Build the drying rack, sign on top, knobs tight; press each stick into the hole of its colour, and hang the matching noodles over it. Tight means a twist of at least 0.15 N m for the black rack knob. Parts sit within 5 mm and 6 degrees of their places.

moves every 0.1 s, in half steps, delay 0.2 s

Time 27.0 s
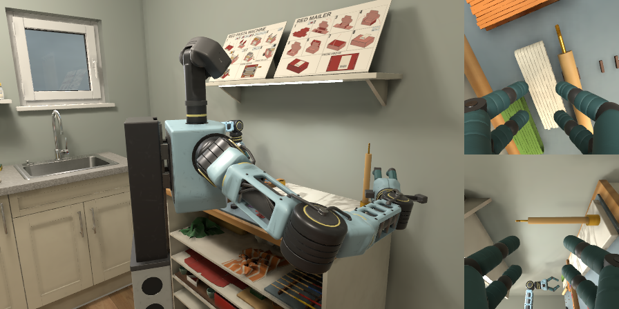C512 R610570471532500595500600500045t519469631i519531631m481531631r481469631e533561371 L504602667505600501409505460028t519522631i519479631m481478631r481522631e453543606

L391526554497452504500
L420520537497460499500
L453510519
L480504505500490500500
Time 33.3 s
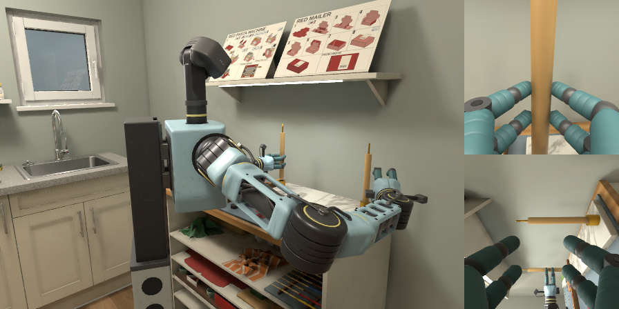C512 R610570471532500595500600500045t519469631i519531631m481531631r481469631e533561371 L557581605580500559559500420016t519516630i519484631m481483631r481515631e452547605

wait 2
L498500501
L498504501499500498500
L496510502
L496516500497500499500
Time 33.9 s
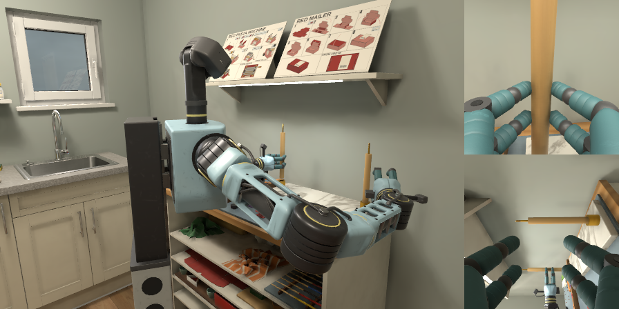C512 R610570471532500595500600500045t519469631i519531631m481531631r481469631e533561371 L557581606580500559559500420016t519516630i519484631m481483631r481515631e452548605

L496522500
L497528499
L497534499
L497536499
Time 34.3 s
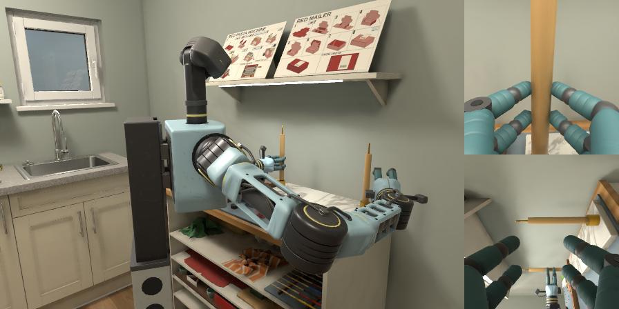C512 R610570471532500595500600500045t519469631i519531631m481531631r481469631e533561371 L557584606580500559559499420016t519516630i519484631m481483631r481515631e452550605

L497536499
L497530499
L497520499
hold
